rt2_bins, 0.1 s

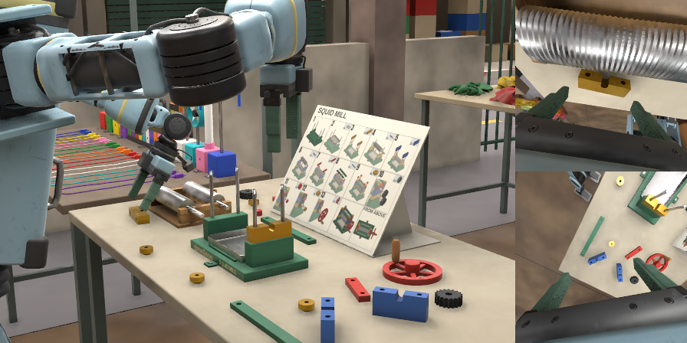R 399 -356 318, 0 0 -100, 72 70 0, 110. L 402 352 51, -53 6 -85, -11 -99 -1, 110. Base. Camera -226 -1389 544, 47 85 -23, 87 -49 -2

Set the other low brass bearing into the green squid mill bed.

0 128 128 128 128 128 128 0 128 128 121 128 128 128 0 128 128 128
